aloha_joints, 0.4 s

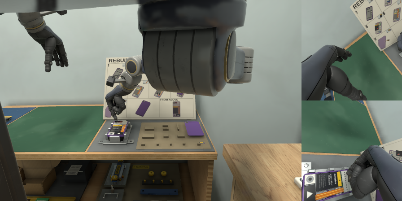R joints 26 79 -92 83 78 -50 3, 532 10 59, -1 0 -100, 56 83 0, 0, tips 21 44 81, 17 48 124, 6 44 74, -10 40 66, -22 38 60. L joints 52 99 -64 107 76 -91 53, 490 190 271, 0 0 -100, -100 0 0, 96, tips 15 12 123, 21 -106 124, 4 -106 125, -13 -107 122, -28 -104 102. Torso joints 580. Base. Camera -192 -174 362, 95 6 -31, 5 -100 -3
[0.914, 1.725, -1.117, 1.864, 1.320, -1.584, 0.931, 1.00, 0.015, 0.012, 0.123, 0.021, -0.106, 0.124, 0.004, -0.106, 0.125, -0.013, -0.107, 0.122, -0.028, -0.104, 0.102, 0.455, 1.385, -1.608, 1.457, 1.367, -0.868, 0.045, 0.00, 0.021, 0.044, 0.081, 0.017, 0.048, 0.124, 0.006, 0.044, 0.074, -0.010, 0.040, 0.066, -0.022, 0.038, 0.060, 0.580, 0.000, 0.000, 0.000]

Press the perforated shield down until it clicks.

[0.914, 1.724, -1.118, 1.864, 1.319, -1.584, 0.931, 1.00, 0.015, 0.012, 0.123, 0.021, -0.106, 0.124, 0.004, -0.106, 0.125, -0.013, -0.107, 0.122, -0.028, -0.104, 0.102, 0.472, 1.433, -1.648, 1.581, 1.110, -0.923, 0.560, 0.00, 0.021, 0.044, 0.081, 0.017, 0.049, 0.125, 0.006, 0.044, 0.074, -0.010, 0.040, 0.067, -0.022, 0.038, 0.060, 0.580, 0.000, 0.000, 0.000]
